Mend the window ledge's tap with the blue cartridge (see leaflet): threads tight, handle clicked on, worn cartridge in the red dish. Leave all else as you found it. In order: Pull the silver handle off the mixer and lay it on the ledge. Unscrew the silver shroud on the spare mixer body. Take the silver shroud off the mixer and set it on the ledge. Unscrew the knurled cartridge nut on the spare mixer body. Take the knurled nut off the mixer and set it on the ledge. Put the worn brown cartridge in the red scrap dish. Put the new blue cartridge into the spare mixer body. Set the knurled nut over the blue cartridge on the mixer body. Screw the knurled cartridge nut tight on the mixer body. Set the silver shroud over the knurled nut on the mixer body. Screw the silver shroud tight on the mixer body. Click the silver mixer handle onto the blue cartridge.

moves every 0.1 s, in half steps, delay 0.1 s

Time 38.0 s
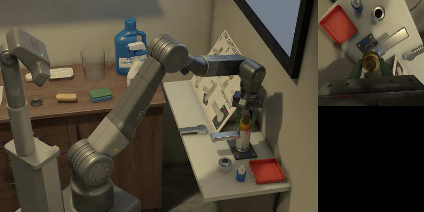C537 R590804627500600500403500524045e513706593

R498496499500392500500
R498496499500392500500
R498496499500394500500
R498496499500394500500
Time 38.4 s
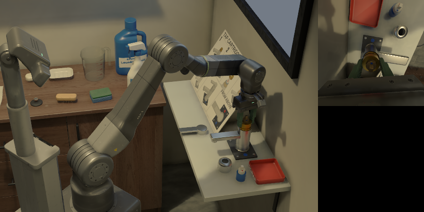C537 R590804627500600500415500447045e513706593

R498496499500398500500
R498496499500420500500
R498496499500448500514
R498496499500476500500
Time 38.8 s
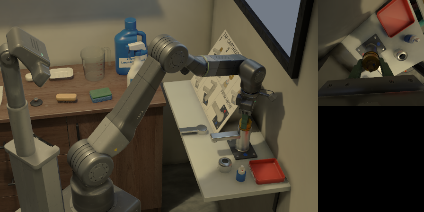C537 R590803627500600500470500405045e513706593

hold
hold
R496498499500508500500
R496500499500544500500
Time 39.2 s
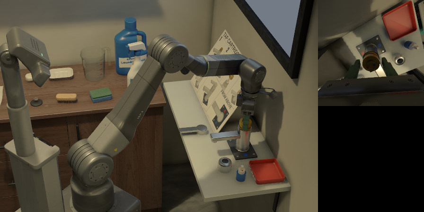C537 R590803627500600500480500402059e513706593

R496498499500586500500
R498498499500606500500
R498498499500610500500
R498500499500610500500
